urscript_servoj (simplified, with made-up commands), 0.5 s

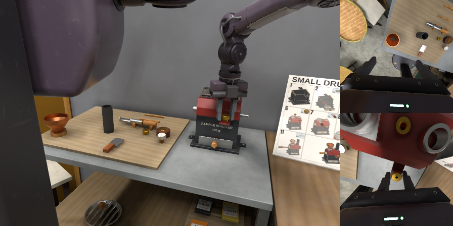R joints 100 77 -119 106 -72 -3 -70, 404 -397 149, 0 0 -100, 15 -99 0, 33. L joints 138 40 -130 109 -73 31 152, 462 211 352, 0 0 -100, 0 -100 0, 110. Torso joints 838. Base. Camera -337 -254 439, 93 5 -36, 6 -100 2
right: servoj([1.7518, 1.3369, -2.0694, 1.8472, -1.2508, -0.0494, -1.2273])
right: rq_move(179)
left: servoj([2.4093, 0.6895, -2.2723, 1.9097, -1.2656, 0.5436, 2.6506])
left: rq_move(0)
set_torso([0.838])
set_base([0.000, 0.000, 0.0000])

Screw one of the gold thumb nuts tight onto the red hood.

right: servoj([1.8003, 1.3375, -2.1266, 1.8556, -1.2337, -0.0447, -1.8487])
right: rq_move(202)
left: servoj([2.4098, 0.6905, -2.2725, 1.9104, -1.2657, 0.5431, 2.6502])
set_base([0.000, 0.000, -0.0004])
